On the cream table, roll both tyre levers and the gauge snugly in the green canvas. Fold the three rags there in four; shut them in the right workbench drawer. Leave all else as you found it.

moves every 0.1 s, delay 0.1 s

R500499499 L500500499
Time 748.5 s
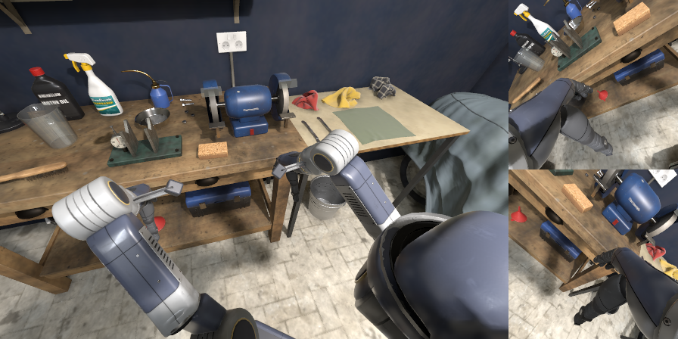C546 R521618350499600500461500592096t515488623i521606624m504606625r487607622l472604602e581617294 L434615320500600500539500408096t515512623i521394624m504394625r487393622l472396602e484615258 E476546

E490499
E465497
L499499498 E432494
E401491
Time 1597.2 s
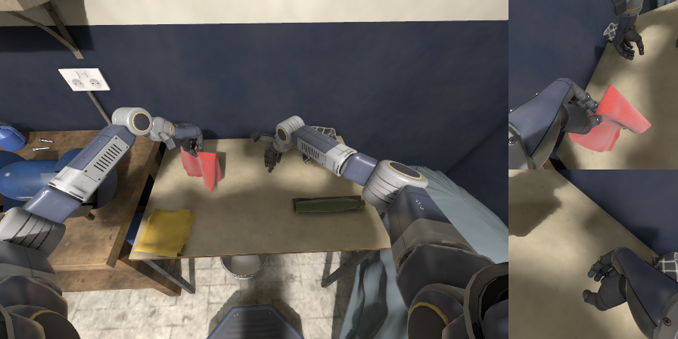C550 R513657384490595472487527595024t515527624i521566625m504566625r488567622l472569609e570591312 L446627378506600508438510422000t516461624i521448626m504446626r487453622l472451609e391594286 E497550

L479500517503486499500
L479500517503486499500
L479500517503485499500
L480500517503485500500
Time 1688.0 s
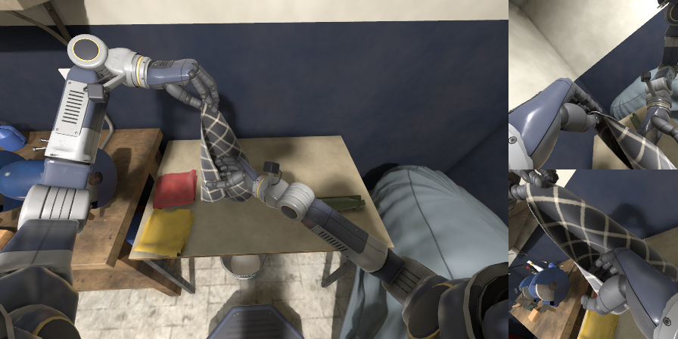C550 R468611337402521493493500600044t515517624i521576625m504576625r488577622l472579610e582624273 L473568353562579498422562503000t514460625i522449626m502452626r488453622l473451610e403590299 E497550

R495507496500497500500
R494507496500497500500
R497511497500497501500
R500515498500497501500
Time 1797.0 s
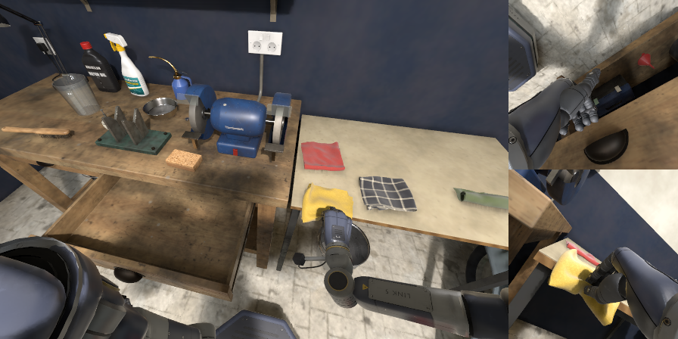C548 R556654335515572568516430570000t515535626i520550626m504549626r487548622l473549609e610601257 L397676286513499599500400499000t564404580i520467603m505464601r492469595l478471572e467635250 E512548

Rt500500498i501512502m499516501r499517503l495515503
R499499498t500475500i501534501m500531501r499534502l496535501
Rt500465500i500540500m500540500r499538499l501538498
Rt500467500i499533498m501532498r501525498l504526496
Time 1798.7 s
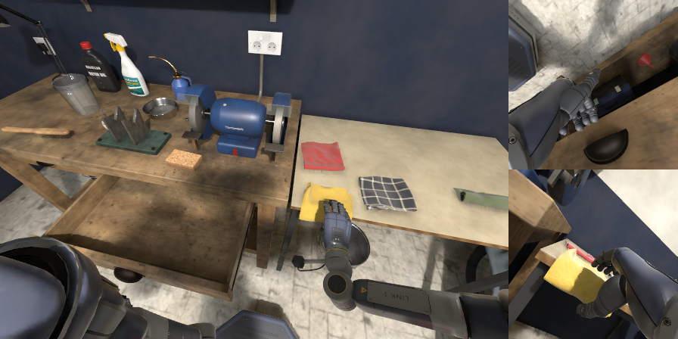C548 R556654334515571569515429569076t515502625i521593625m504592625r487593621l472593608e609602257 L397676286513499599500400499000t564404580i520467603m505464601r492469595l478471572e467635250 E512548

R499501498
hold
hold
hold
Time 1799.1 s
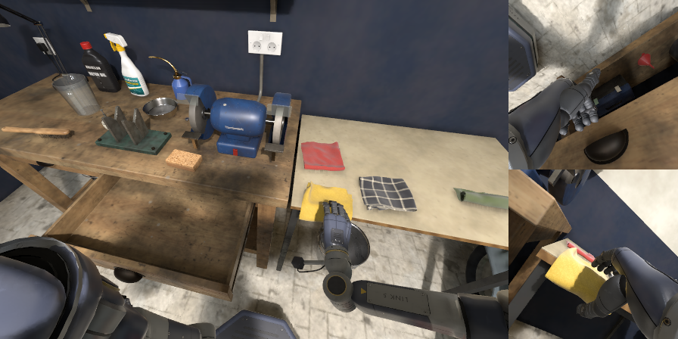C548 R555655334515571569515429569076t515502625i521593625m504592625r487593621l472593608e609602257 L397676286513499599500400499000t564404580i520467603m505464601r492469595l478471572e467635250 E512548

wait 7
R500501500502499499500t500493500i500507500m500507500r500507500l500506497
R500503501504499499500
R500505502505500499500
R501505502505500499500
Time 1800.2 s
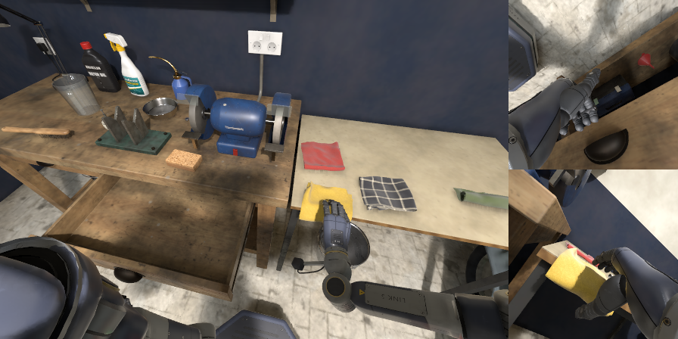C548 R556657335516566573514425565090t515495625i521600625m504599625r487599621l473596606e608603257 L397676286513499599500400499000t564404580i520467603m505464601r492469595l478471572e467635250 E512548

R501504502504500499500
R501504503504500499500
R502502508
R503500514
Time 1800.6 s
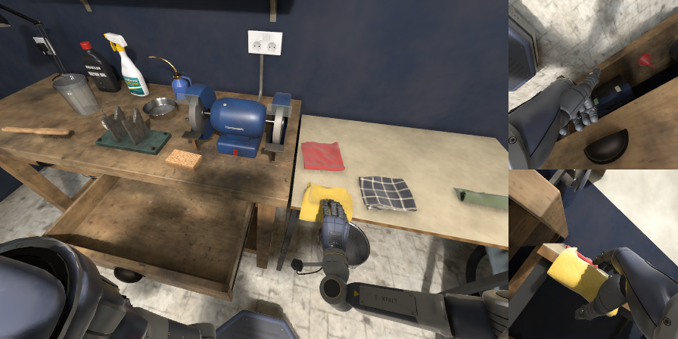C548 R557658338516563576513422562090t515495625i521600625m504599625r487600621l473596606e606605258 L397676286513499599500400499000t564404580i520467603m505464601r492469595l478471572e467635250 E512548

R503499517
R503499517
R503498516
R503498514e498497509
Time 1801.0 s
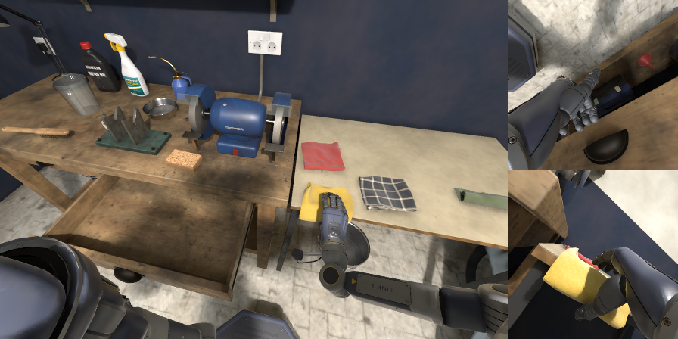C548 R558658345516563576513422562090t515495625i521600625m504599625r487600621l473596606e606605260 L397676286513499599500400499000t564404580i520467603m505464601r492469595l478471572e467635250 E512548

R502499509
hold
hold
hold
R499499496t500508500i500492500m500492500r500491500l499492503
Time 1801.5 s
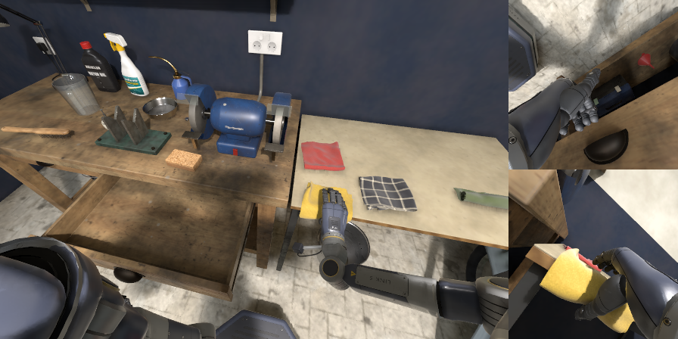C548 R559657347516563576513422562090t515495625i521600625m504599625r487600621l473596606e605604262 L397676286513499599500400499000t564404580i520467603m505464601r492469595l478471572e467635250 E512548

R499499494501501500500t500512500i500488500m500488500r500487500l499488503
R499498493i500489500m500488500r500487500l499487502
R498497493t500510500i500489500m500488500r500488500l500492499
R498496493t500511500i500489500m500488500r500489500
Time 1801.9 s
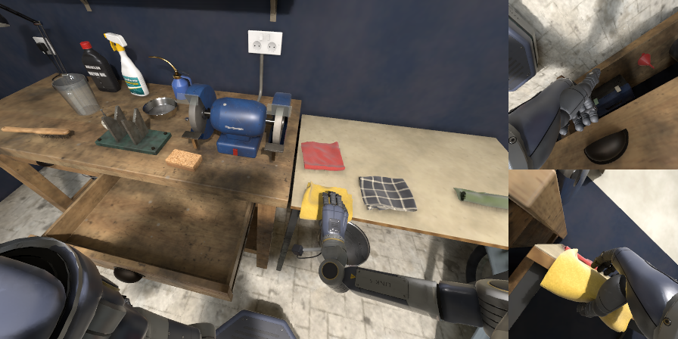C548 R558657345517562576513422561067t515506625i521588626m504587625r487586621l473581611e606605261 L397676286513499599500400499000t564404580i520467603m505464601r492469595l478471572e467635250 E512548

R498495493t500510500i500490500m500495500r500495500
R499495493t500503500i500495500m500495500r500496500
R499494493t500503500i500498500
R499494493i500498500m500498500r500493500l500495500
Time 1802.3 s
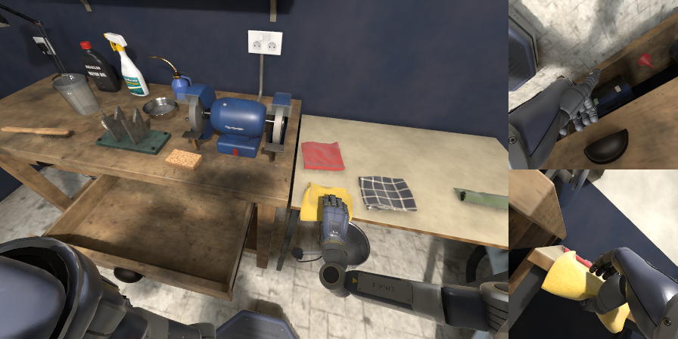C548 R558655342517562576513422561047t515515625i521577626m504577625r487578621l473579609e607604260 L397676286513499599500400499000t564404580i520467603m505464601r492469595l478471572e467635250 E512548

R498493494t500509498i500494499m500497499l500494500
R498493494t500502500i500498500m500499500r500497500l500497500
R499493494i500501500r500504500l500504500
R499493495
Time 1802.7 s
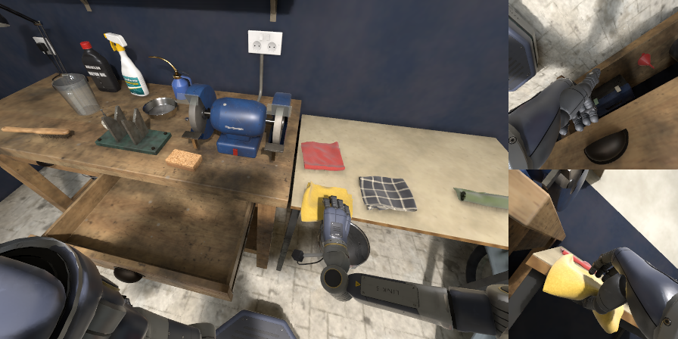C548 R557652339517562576513422561041t515519624i521574625m504576625r487573621l473576609e608603258 L397676286513499599500400499000t564404580i520467603m505464601r492469595l478471572e467635250 E512548

R499493495i500502500
R499494495
R499495496
hold
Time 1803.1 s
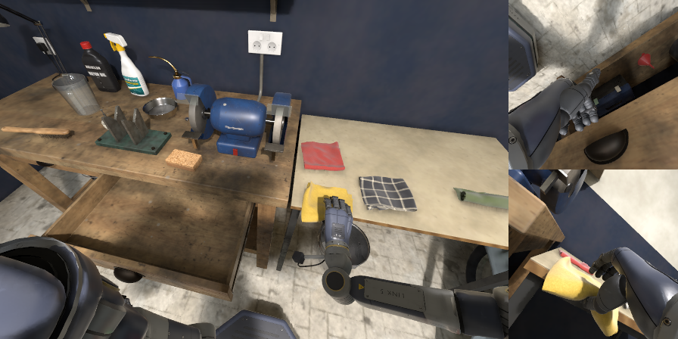C548 R557650338517562576513422561043t515517625i521576625m504576625r487577621l473579609e609602258 L397676286513499599500400499000t564404580i520467603m505464601r492469595l478471572e467635250 E512548

hold
hold
hold
R499500498499500501500t500506500i500495500m500495500r500495500l500494500
R499501496
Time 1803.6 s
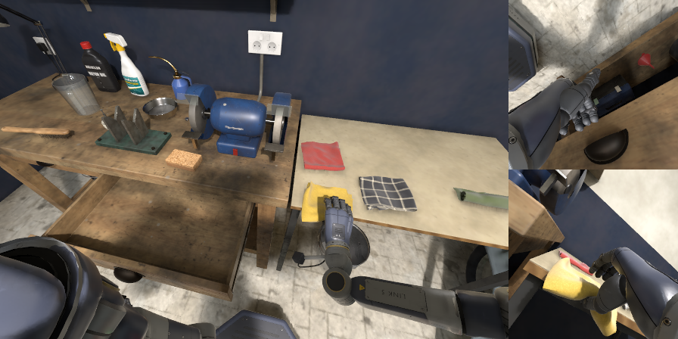C548 R556650337516563576514423562039t515520625i521574625m504573625r487575621l473576609e609602258 L397676286513499599500400499000t564404580i520467603m505464601r492469595l478471572e467635250 E512548

R499502496t500506500i500495500m500495500r500495500l500494500
R499502497t500506500i500495500m500495500r500495500l500495500
R499502497i500495500m500495500r500495500l500495500
R499501497t500505500i500495500m500495500r500495500l500495500
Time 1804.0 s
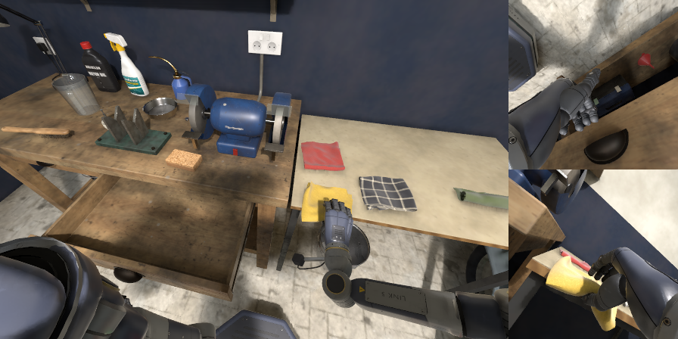C548 R556651336516563576514423562026t515526625i521567625m504567625r487568621l473569609e609603257 L397676286513499599500400499000t564404580i520467603m505464601r492469595l478471572e467635250 E512548

R499501496t500505500i500495500m500495500r500495500l500495500
R499501496t500505500i500495500m500495500r500495500l500495500
R499502497t500505500i500495500m500495500r500495500l500496500
R499502497t500506500i500494500m500495500r500495500l500496500
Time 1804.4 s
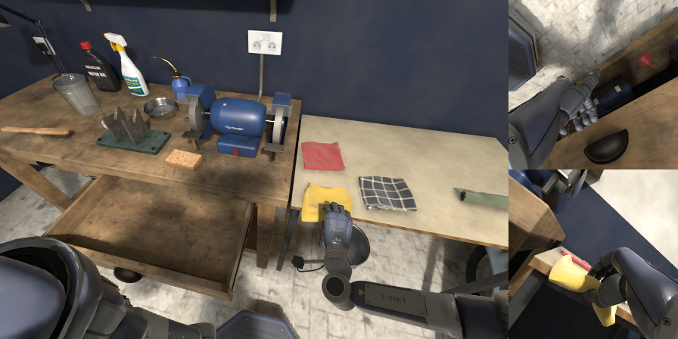C548 R556651335516563576514423562015t515531625i521562626m504562625r487563621l472564609e609603257 L397676286513499599500400499000t564404580i520467603m505464601r492469595l478471572e467635250 E512548

R499501497t500506500i500494500m500495500r500495500l500496500
R499501497t500506500i500494500m500495500r500495500l500496500
R499502496t500506500i500494500m500494500r500495500l500496500
R499502496t500507499i500493499m500494499r500495500l500496500
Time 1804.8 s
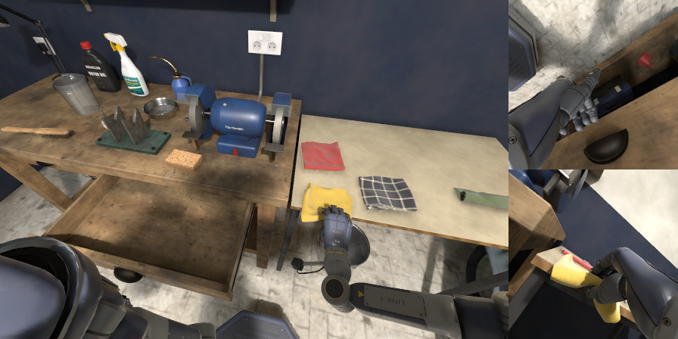C548 R556652334516563576514422562005t515536625i521556626m504557626r487557622l472559609e608604256 L397676286513499599500400499000t564404580i520467603m505464601r492469595l478471572e467635250 E512548

Rt500509499i500492499m500494499r500495500l500496500
R500501498t500506499i499494499m500493499r500495500l500496500
Ri499497499m500493499r500495500l500495500
Rt500516495i499491497m500495498r500494500l500493500
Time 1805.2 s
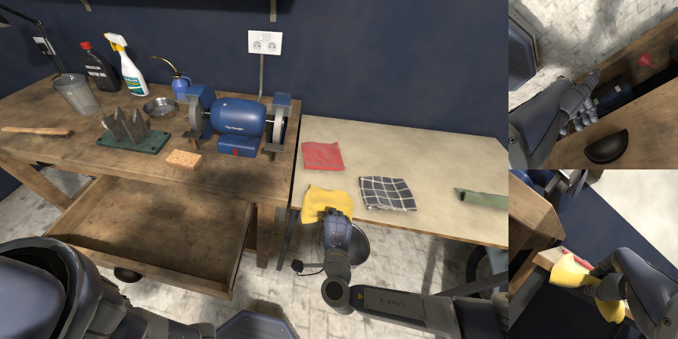C548 R556653334516563576514422561005t515534627i521554627m504553627r487551622l472554609e608604256 L397676286513499599500400499000t564404580i520467603m505464601r492469595l478471572e467635250 E512548

Rt501525491i499487495m501494496
Rt503533488i499485494m501493496
hold
hold
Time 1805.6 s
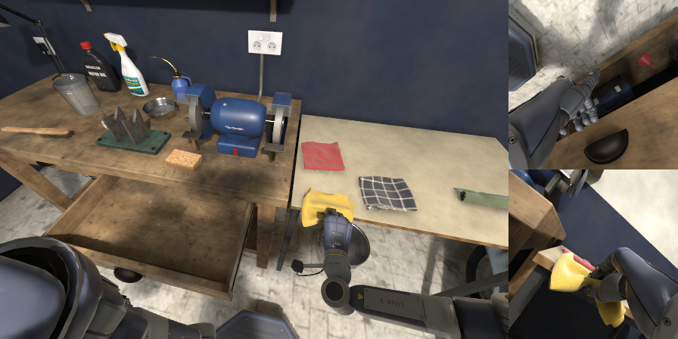C548 R556653333516563576514423562002t516535626i523551626m504552626r487549623l472549609e608604256 L397676286513499599500400499000t564404580i520467603m505464601r492469595l478471572e467635250 E512548

hold
Ri496485494
hold
Re500503494
R500500499e500510481
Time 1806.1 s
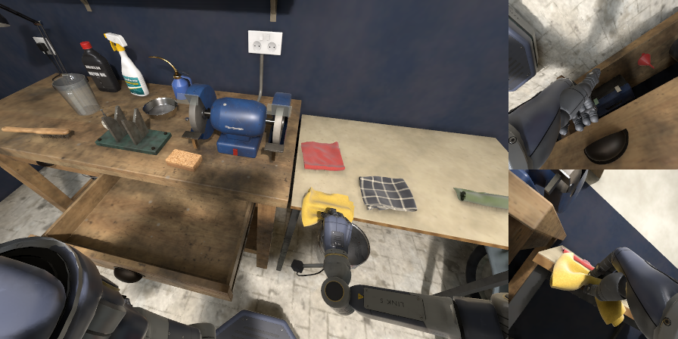C548 R555653333516563576514423562001t516536626i522553626m504552626r487549623l472549609e608604255 L397676286513499599500400499000t564404580i520467603m505464601r492469595l478471572e467635250 E512548

Re498516470
Re496518467
Re493517467
Re491516468
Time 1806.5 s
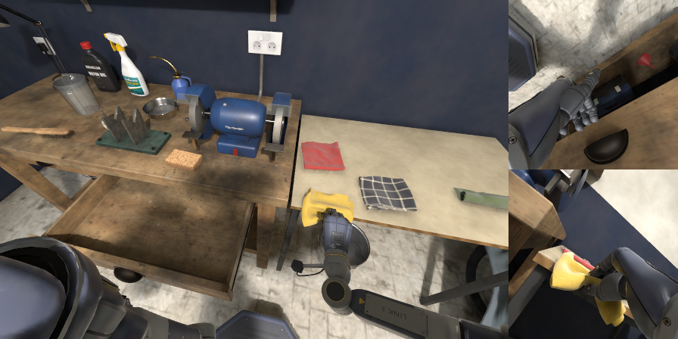C548 R556653333517563576514422562001t516536626i522553626m504552626r487549623l472549609e606612242 L397676286513499599500400499000t564404580i520467603m505464601r492469595l478471572e467635250 E512548

Re488516469
Re487515470
R500495500498500501500e492508478
R501487501495500501500e500500489
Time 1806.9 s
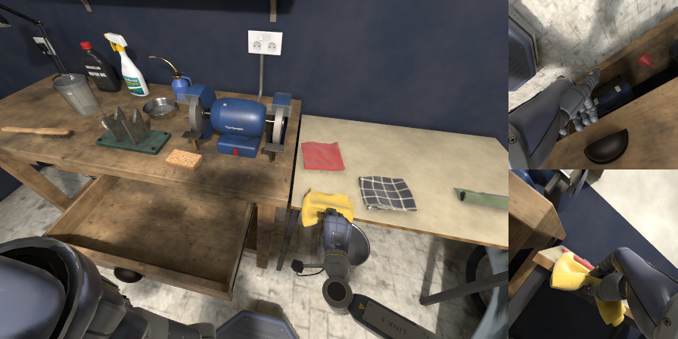C548 R556652334516564575514423563001t516536626i522553626m504552626r487549623l472549609e601618230 L397676286513499599500400499000t564404580i520467603m505464601r492469595l478471572e467635250 E512548

R501482502494500501500e504496495
R501482502494499501500
R501482501493499501500
R501481501493500501500
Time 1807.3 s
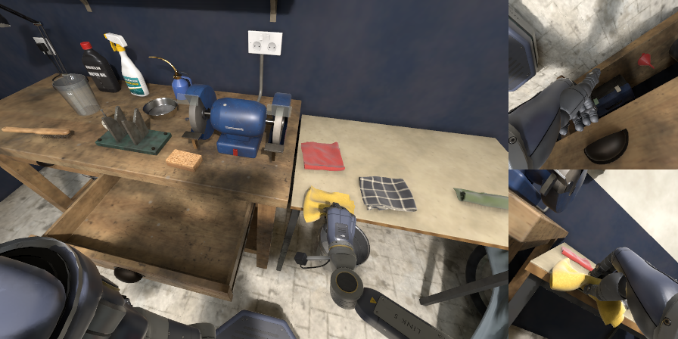C548 R556645334515572568515430570001t516536626i522553626m504552626r487549623l472549609e603616229 L397676286513499599500400499000t564404580i520467603m505464601r492469595l478471572e467635250 E512548

R503478500492499501500
R506475499489498502500
R507472498487497502500
R507472498486496502500
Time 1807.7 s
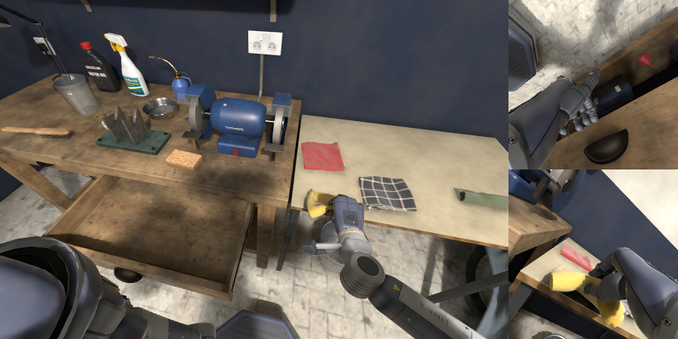C548 R558635334511582557515442580001t516536626i522553626m504552626r487549623l472549609e608610231 L397676286513499599500400499000t564404580i520467603m505464601r492469595l478471572e467635250 E512548

R506472498486496502500
R506472498486496503500e521464522
R506474495487494502500e522457515
R506477491487491501500
